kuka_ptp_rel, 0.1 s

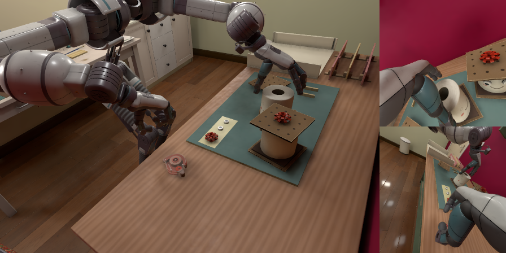R joints 109 99 -83 120 113 -54 -43, 520 -454 902, 0 0 -100, 57 82 0, 18, tips 24 31 133, 25 85 135, 9 54 93. L joints 111 12 -77 90 36 -94 80, 835 -135 938, 9 0 -100, -98 -18 -9, 119, tips 21 15 151, 30 -132 153, 6 -132 154. Torso joints 359. Base. Camera 951 -938 1396, -42 67 -61, 88 47 -9

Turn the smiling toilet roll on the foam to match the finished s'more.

R: GRIP(17.9)
L: PTP_REL {A1 -0.35, A2 -0.08, A3 -0.18, A4 -0.21, A5 -0.16, A6 -0.03, A7 -0.16}
